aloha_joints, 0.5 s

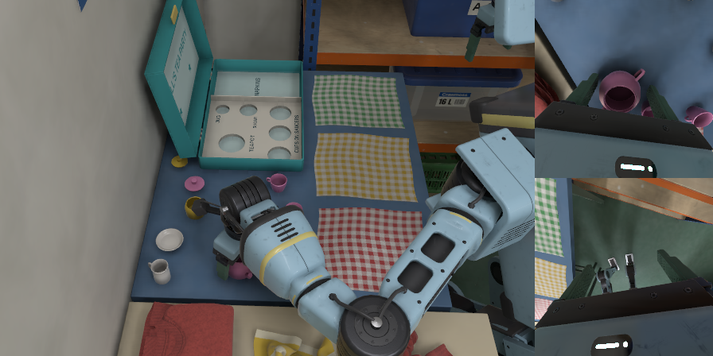R joints 141 36 -86 108 -74 98 -106, 478 -140 166, 0 0 -100, 0 -100 0, 110. L joints 134 121 -97 114 84 -84 25, 275 630 25, 13 6 -99, 51 -86 2, 85. Torso joints 259. Base. Camera -296 833 948, 60 -28 -75, -43 -90 0
[2.341, 2.110, -1.685, 1.994, 1.461, -1.467, 0.431, 0.77, 2.461, 0.625, -1.499, 1.884, -1.297, 1.716, -1.854, 1.00, 0.259, 0.000, 0.000, 0.000]

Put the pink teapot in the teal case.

[2.333, 2.129, -1.679, 2.009, 1.459, -1.472, 0.502, 0.77, 2.461, 0.625, -1.499, 1.884, -1.297, 1.716, -1.854, 1.00, 0.259, 0.000, 0.000, 0.000]
